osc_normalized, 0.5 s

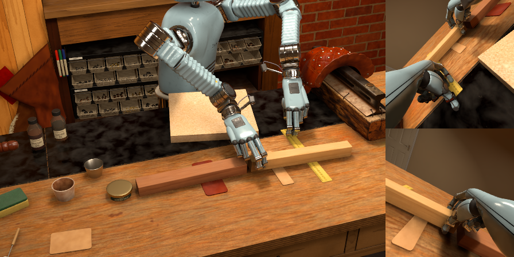R 533 -469 955, 28 0 -96, 68 -71 20, 35, tips 17 64 127, 25 116 128, 6 115 127, -10 64 58, -22 63 51. L 541 -208 949, -15 22 -96, -54 80 27, 59, tips 16 -53 128, 26 -130 127, 7 -126 128, -9 -63 71, -21 -61 63. Camera 1022 -1710 1927, -42 73 -54, 87 48 -3

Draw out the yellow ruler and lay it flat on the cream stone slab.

[0.001, 0.002, 0.000, 0.000, 0.000, 0.001, 0.63, 0.000, 0.000, 0.000, 0.000, 0.000, 0.000, 0.000, 0.000, 0.000, 0.000, 0.000, 0.000, 0.000, 0.000, 0.000, -0.400, 0.379, 0.016, 0.126, 0.093, 0.054, -0.04, 0.000, 0.000, 0.000, -0.005, 0.018, 0.008, 0.002, 0.007, 0.001, 0.000, 0.000, 0.000, 0.000, 0.000, 0.000]
